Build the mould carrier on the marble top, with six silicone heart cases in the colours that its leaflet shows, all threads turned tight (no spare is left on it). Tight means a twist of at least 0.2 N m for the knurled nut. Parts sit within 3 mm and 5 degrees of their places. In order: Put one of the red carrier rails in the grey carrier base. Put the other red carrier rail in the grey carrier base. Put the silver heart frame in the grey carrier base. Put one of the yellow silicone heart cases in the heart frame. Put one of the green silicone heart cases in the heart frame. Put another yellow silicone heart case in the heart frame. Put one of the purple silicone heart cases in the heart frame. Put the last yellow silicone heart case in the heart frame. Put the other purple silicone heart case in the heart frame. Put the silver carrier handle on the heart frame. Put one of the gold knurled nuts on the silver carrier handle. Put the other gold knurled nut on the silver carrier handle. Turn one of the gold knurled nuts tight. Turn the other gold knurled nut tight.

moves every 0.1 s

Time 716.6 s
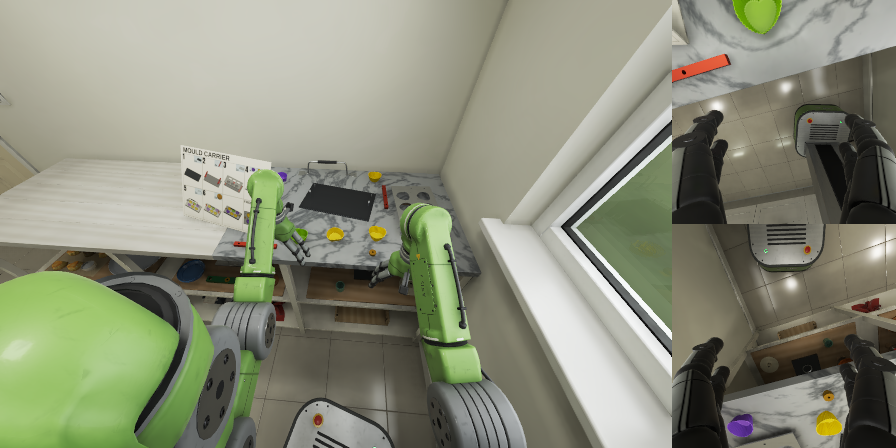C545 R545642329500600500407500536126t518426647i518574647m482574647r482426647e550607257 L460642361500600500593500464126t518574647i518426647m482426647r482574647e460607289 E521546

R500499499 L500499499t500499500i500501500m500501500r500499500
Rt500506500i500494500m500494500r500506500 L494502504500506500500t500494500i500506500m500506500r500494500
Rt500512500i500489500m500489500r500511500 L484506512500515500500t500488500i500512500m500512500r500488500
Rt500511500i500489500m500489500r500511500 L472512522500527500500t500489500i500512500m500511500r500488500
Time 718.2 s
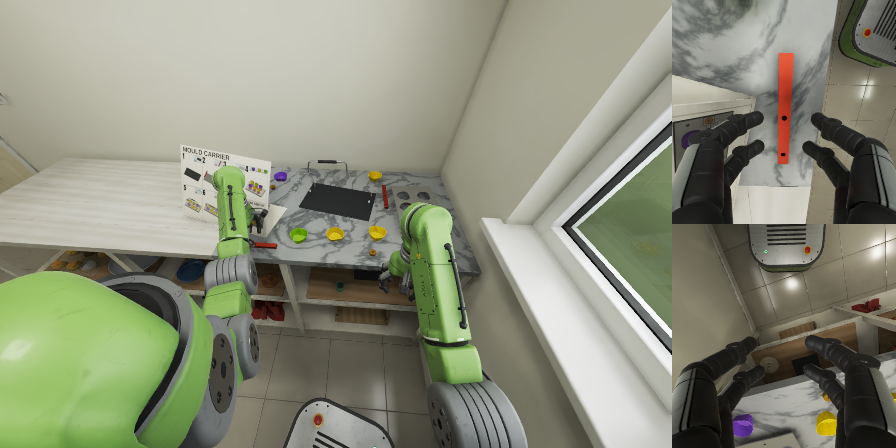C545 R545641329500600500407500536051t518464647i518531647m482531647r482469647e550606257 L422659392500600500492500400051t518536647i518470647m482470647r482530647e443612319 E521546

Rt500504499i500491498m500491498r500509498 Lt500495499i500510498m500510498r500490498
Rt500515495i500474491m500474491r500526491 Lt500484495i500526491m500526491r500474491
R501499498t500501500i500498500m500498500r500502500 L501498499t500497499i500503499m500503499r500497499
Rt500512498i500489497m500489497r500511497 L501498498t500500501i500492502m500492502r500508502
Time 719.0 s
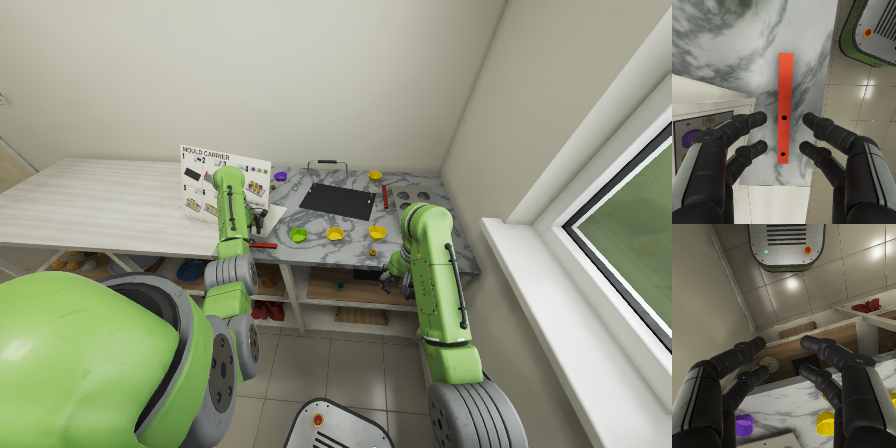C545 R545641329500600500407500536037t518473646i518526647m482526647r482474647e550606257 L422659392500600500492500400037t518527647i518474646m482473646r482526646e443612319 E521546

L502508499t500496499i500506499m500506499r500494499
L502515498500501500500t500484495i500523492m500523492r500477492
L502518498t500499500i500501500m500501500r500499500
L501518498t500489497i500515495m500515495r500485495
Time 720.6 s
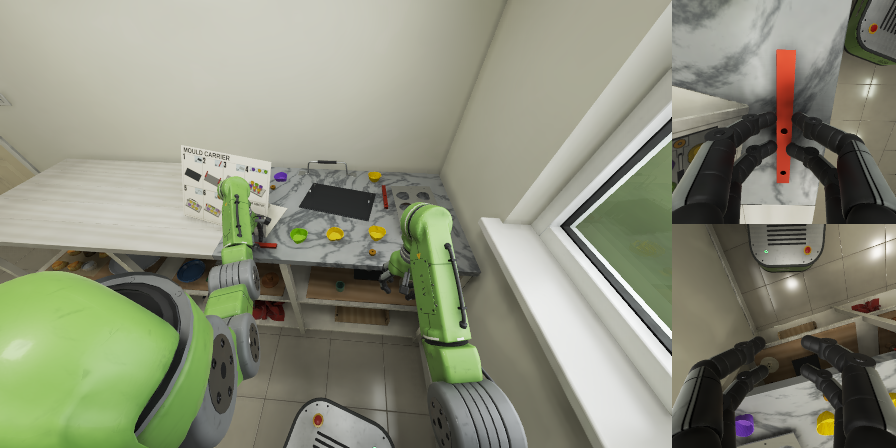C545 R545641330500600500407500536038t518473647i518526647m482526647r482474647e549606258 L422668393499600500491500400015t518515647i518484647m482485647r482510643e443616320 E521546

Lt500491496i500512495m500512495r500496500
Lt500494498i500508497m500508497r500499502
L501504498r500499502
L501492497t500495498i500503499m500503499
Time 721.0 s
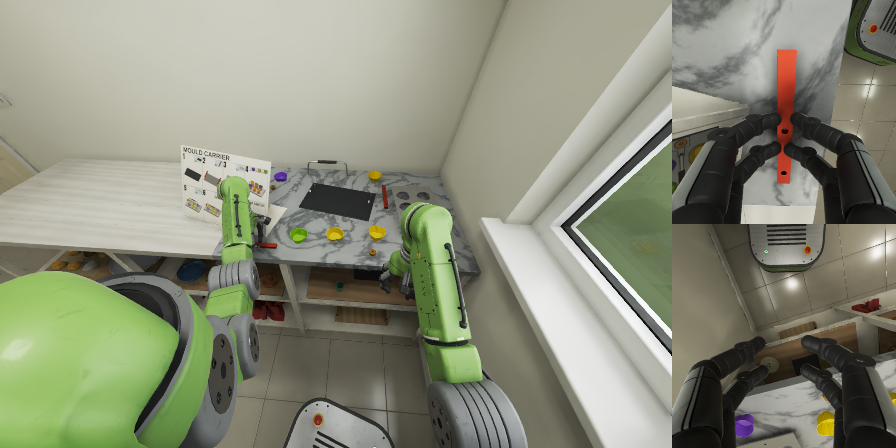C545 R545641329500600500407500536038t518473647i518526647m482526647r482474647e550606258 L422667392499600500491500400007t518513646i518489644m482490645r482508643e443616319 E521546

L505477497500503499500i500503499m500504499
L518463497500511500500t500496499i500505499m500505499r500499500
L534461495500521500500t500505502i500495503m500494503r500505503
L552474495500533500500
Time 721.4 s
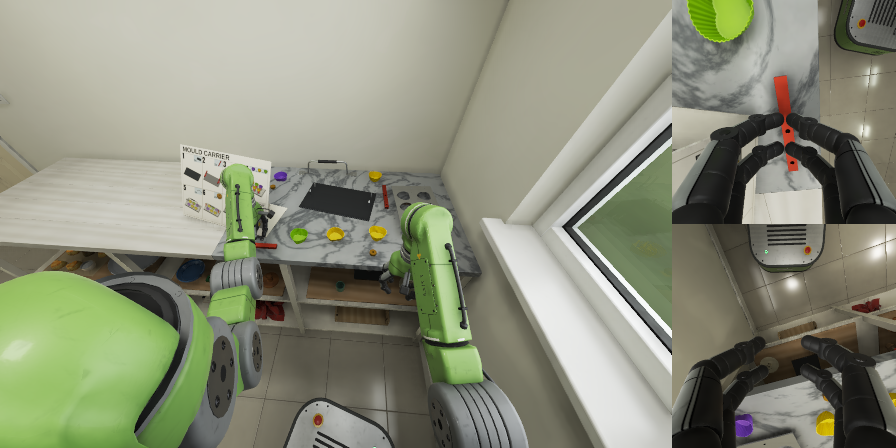C545 R546641329500600500407500536038t518473647i518526647m482526647r482474647e550606257 L432655391500600501472501404005t518511645i518490645m482491645r482511645e447612317 E521546

L564489495499542500500
L570499497499546500500
L570503499499548499500
L570504501499549499500i500499500
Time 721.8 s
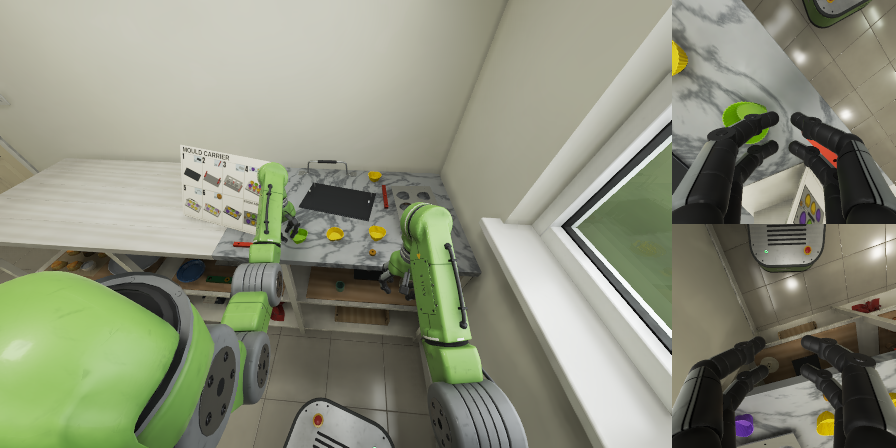C545 R545641329500600500407500536038t518473647i518526647m482526647r482474647e549606257 L459655390500600500419500442012t518514646i518486647m482486647r482514647e458614316 E521546

L570504502499550499500
L569503503500549499500
L569504502500549499500
L568504502501549499500
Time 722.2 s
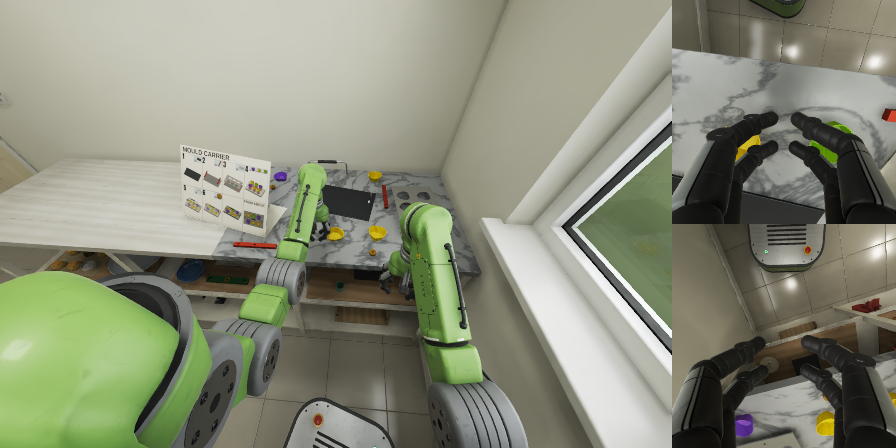C545 R545641329500600500407500536038t518473647i518526647m482526647r482474647e549606257 L484657392500600499400500499012t518514646i518486647m482486647r482514647e470615319 E521546

L565504502501546499500
L552503502501538499500
L536501501500527499500
L518500500500514499500
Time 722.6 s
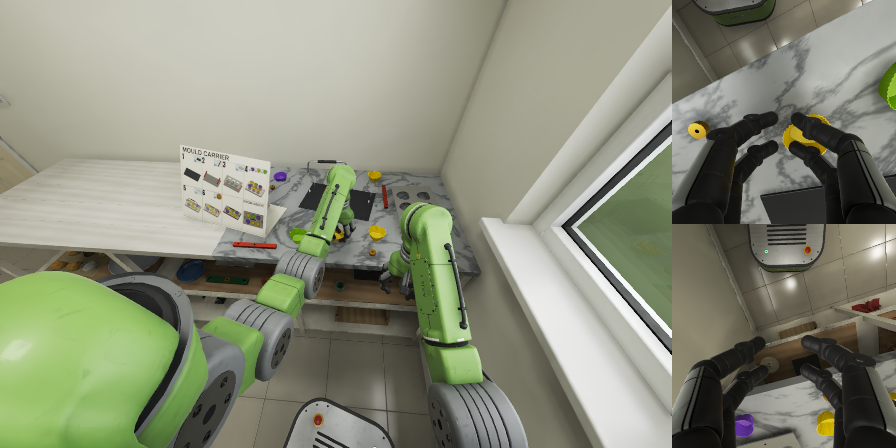C545 R545641329500600500407500536038t518473647i518526647m482526647r482474647e549606257 L506658393500600499415501553013t518514646i518486647m482486647r482514647e480613322 E521546

hold
hold
hold
hold
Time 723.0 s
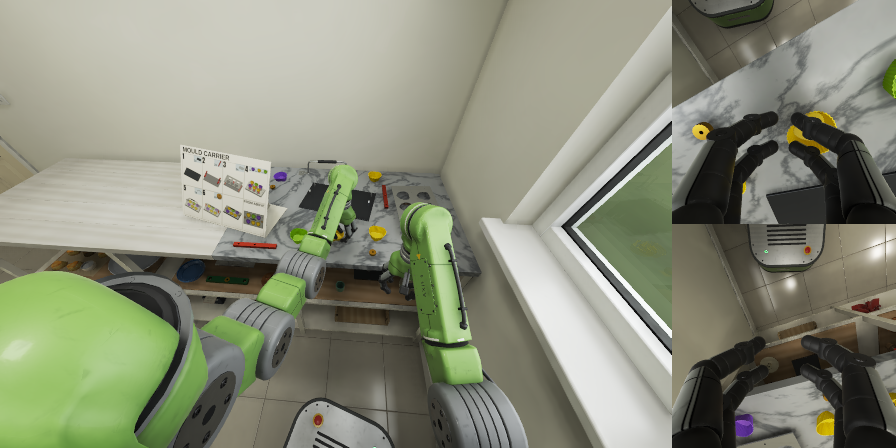C545 R545641329500600500407500536038t518473647i518526647m482526647r482474647e549606257 L507658393501600499416501554013t518514646i518486647m482486647r482514647e481613322 E521546

L498499499501498500500m500499500r500501500
L485499498501489500500t500506500i500494500m500493500r500507500
L469499498500478500500t500512500i500488500m500488500r500512500
L451500497500466500500t500511500i500488500m500488500r500512500
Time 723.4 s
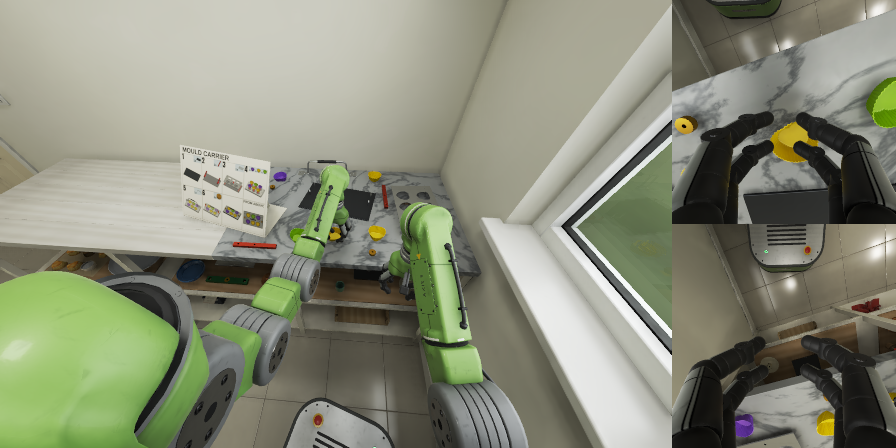C545 R545641329500600500407500536038t518473647i518526647m482526647r482474647e549606257 L498658393501600500407501536028t518523647i518479647m482478647r482521647e478614321 E521546

L438500497500457500500t500507500e472507493
L431500496499452500500e469507494
L431499497499451501500m500499500
L432500497499452501500
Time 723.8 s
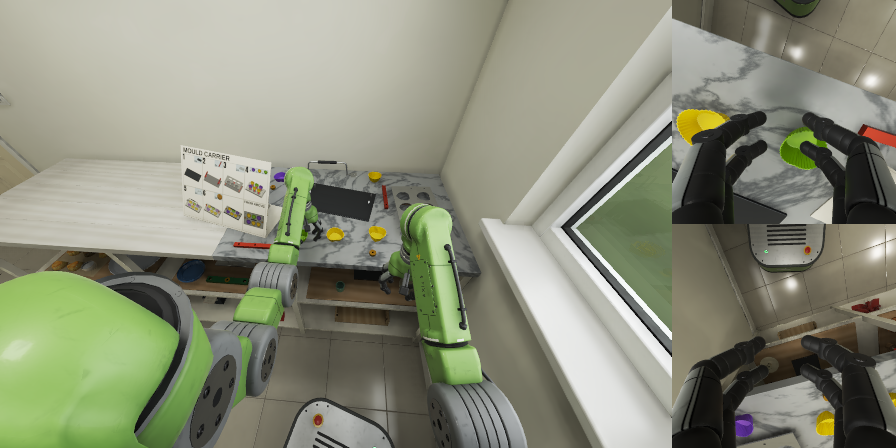C545 R545642329500600500407500536038t518473647i518526647m482526647r482474647e550607257 L475659392501600500402501478038t518527647i518473647m482473647r482527647e466617318 E521546

L432500497500451501500
L431499497500451501500
L431499497500451501500
L432499497500452501500
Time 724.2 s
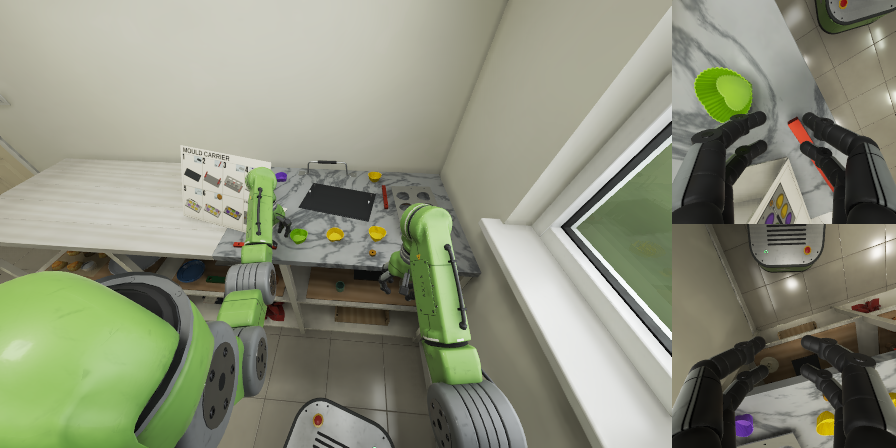C545 R545642329500600500407500536038t518473647i518526647m482526647r482474647e550607257 L443659392501600500447500416038t518527647i518473647m482473647r482527647e454615317 E521546

L435499497500454500500e472494502
L448499497501463501500e477496503
L463499497501473501500e483496503
L481498498500485501500e491496501
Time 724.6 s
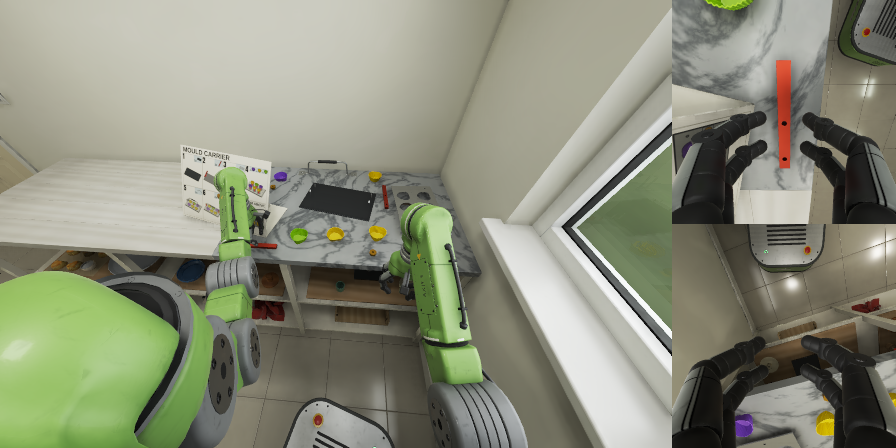C545 R546641329500600500407500536038t518473647i518526647m482526647r482474647e550606257 L423659391501600500492500400038t518527647i518473647m482473647r482527647e444612318 E521546

Le497498501
hold
hold
hold
L500499499
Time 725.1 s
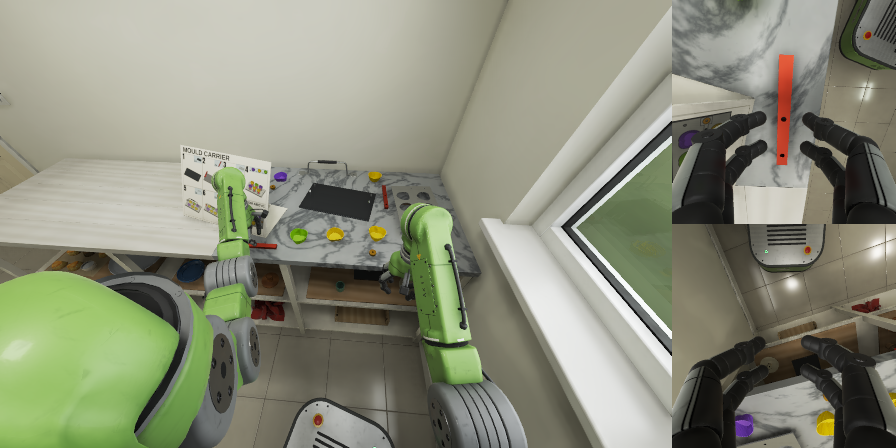C545 R545642329500600500407500536038t518473647i518526647m482526647r482474647e550606257 L422659391500600500494500400038t518527647i518473647m482473647r482527647e443612318 E521546

L500505499500501500500t500495500i500505500m500505500r500495500
L501516499500502500500t500491497i500514496m500514496r500487496
L501524499t500499500i500502500m500502500r500498500
L501525500t500496499i500506498m500506498r500494498
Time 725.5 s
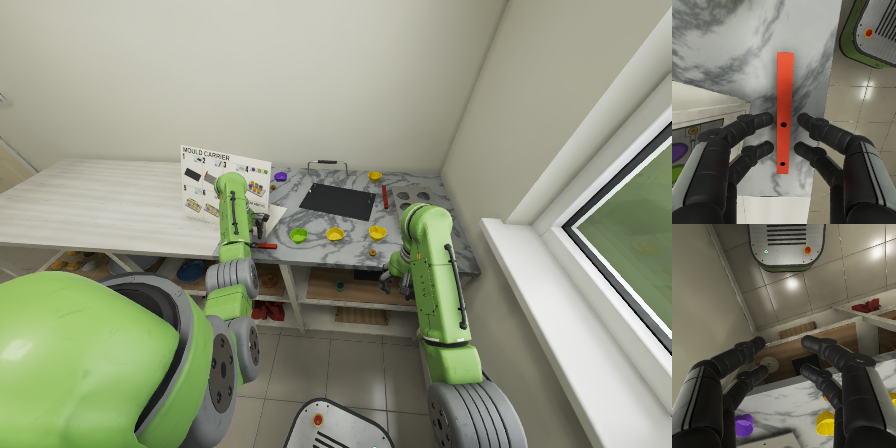C545 R545641329500600500407500536038t518473647i518526647m482526647r482474647e550606257 L422664391500600500492500400024t518521645i518481645m482481645r482520645e443614318 E521546

L501518499t500486496i500519493m500519493r500481493
L501508498t500499500i500502500m500502500r500498500
Lt500505502i500493503m500493503r500507503
Lt500507502i500490503m500490503r500508503
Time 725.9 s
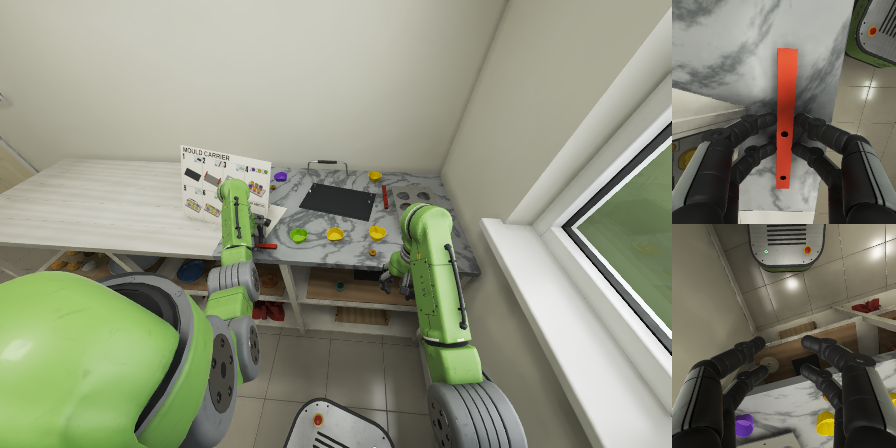C545 R545641329500600500407500536038t518473647i518526647m482526647r482474647e550606257 L422670391500600500492500400020t518519645i518483645m482483645r482518645e443616317 E521546

Li500493502
Lt500496501i500504501m500503501r500497501
Lt500496500i500505500
Lt500495500i500506500m500505500r500495500
